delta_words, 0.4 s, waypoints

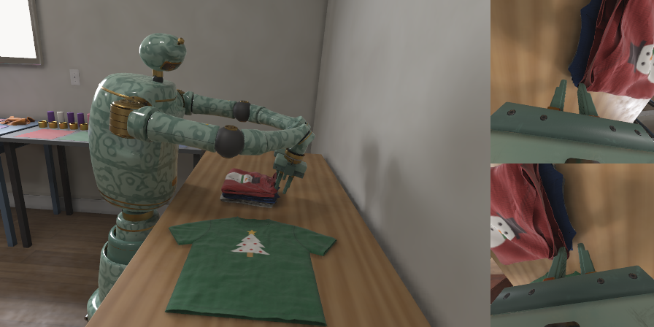R 151 427 1063, -25 96 9, 96 26 -12, 22. L 166 425 1205, -25 97 1, -96 -25 10, 22. Base. Camera 501, 1 30 95, 100 -5 0

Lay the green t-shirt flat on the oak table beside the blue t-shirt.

R right 15 up 1 near 1 tipnear 1 tipright 7 L right 15 up 2 near 2 tipright 6 B500500500
